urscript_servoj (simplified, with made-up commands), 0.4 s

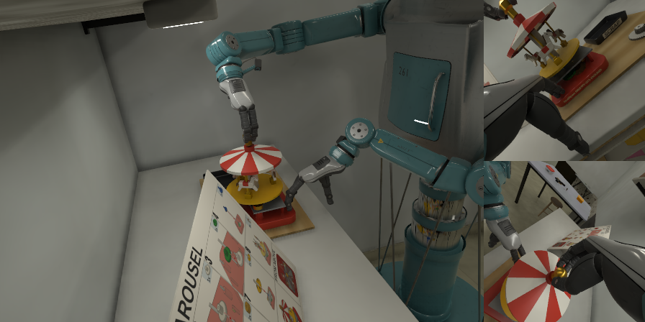R joints 90 16 -80 59 109 -70 -52, 562 -30 1041, 0 0 -100, 1 100 0, 19, tips 16 30 124, 24 64 125, 6 64 125. L joints 16 7 -50 107 -22 -79 51, 429 23 837, 15 0 -99, -99 0 -15, 96, tips 15 12 123, 23 -106 124, 6 -107 125. Torso joints 345. Base. Camera 700 712 1338, -14 -89 -44, -97 21 -13
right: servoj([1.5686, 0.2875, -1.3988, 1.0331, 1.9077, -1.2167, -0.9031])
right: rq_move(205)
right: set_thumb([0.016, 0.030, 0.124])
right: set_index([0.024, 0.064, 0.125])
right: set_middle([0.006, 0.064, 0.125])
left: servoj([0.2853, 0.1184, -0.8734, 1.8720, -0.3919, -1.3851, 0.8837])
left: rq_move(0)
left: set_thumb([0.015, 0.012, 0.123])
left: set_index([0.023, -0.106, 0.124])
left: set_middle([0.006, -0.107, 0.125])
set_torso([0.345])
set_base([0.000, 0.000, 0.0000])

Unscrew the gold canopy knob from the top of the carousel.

right: servoj([1.5705, 0.2948, -1.4045, 1.0513, 1.8951, -1.1949, -0.8592])
right: rq_move(210)
left: servoj([0.2863, 0.1172, -0.8708, 1.8666, -0.3808, -1.3883, 0.8801])
left: set_middle([0.006, -0.102, 0.126])
